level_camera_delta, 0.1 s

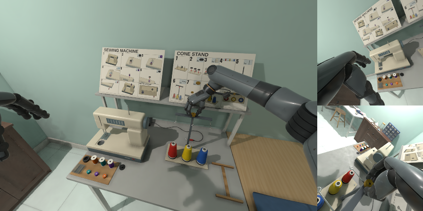R 193 411 530, 1 100 0, -100 1 -2, 19, tips 16 29 123, 25 64 125, 6 64 124, -13 40 61. L -315 211 204, 4 100 6, 13 5 -99, 96, tips 17 13 122, 29 -106 123, 6 -107 125, -18 -107 121. Base. Head -3 34. Camera 729, 0 56 83, 100 0 0

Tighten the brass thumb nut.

R501500498501550500485t502518494i499490497m500491496r500500498 L501500499500500500500 B500500500
